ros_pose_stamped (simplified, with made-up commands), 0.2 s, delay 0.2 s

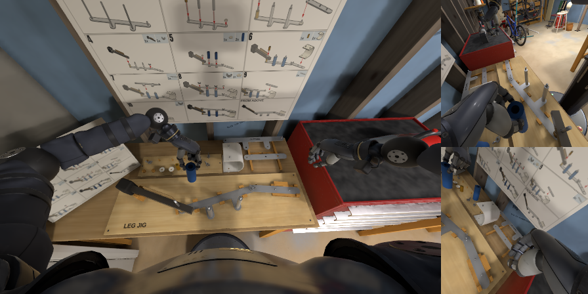R 386 -363 251, -1 9 -100, 90 43 3, 3, tips 15 38 125, 21 56 125, 4 56 125, -13 57 122, -28 58 109. L 411 103 202, -42 6 -91, -1 100 7, 19, tips 15 -23 124, 14 -69 125, 6 -44 63, -10 -41 57, -22 -41 51. Base. Camera 124 -3 723, 59 -3 -80, -4 -100 0
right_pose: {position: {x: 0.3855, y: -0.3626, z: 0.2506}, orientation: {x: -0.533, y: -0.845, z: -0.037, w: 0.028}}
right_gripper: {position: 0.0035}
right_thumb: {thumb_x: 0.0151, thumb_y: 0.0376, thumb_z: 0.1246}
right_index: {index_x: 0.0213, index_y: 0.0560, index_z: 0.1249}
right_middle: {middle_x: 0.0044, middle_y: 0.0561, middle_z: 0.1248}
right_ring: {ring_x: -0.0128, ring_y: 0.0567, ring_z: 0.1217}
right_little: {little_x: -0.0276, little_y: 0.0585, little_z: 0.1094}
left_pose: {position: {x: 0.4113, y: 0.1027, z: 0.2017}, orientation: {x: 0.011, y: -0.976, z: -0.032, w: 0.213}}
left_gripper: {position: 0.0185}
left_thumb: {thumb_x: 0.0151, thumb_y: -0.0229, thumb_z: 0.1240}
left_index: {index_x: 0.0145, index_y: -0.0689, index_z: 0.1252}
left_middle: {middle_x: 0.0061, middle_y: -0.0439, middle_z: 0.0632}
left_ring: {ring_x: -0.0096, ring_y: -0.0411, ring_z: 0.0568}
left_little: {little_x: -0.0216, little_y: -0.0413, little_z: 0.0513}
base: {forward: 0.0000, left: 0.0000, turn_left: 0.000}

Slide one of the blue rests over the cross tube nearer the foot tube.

right_pose: {position: {x: 0.3854, y: -0.3630, z: 0.2506}, orientation: {x: -0.533, y: -0.845, z: -0.037, w: 0.028}}
right_gripper: {position: 0.0033}
right_thumb: {thumb_x: 0.0151, thumb_y: 0.0377, thumb_z: 0.1247}
right_middle: {middle_x: 0.0044, middle_y: 0.0560, middle_z: 0.1247}
right_little: {little_x: -0.0276, little_y: 0.0584, little_z: 0.1095}
left_pose: {position: {x: 0.3355, y: 0.0551, z: 0.2503}, orientation: {x: -0.080, y: -0.970, z: -0.091, w: 0.209}}
left_gripper: {position: 0.0037}
left_thumb: {thumb_x: 0.0171, thumb_y: -0.0439, thumb_z: 0.1190}
left_index: {index_x: 0.0180, index_y: -0.0478, index_z: 0.1183}
left_middle: {middle_x: 0.0061, middle_y: -0.0446, middle_z: 0.0625}
left_ring: {ring_x: -0.0098, ring_y: -0.0432, ring_z: 0.0556}
left_little: {little_x: -0.0212, little_y: -0.0411, little_z: 0.0512}
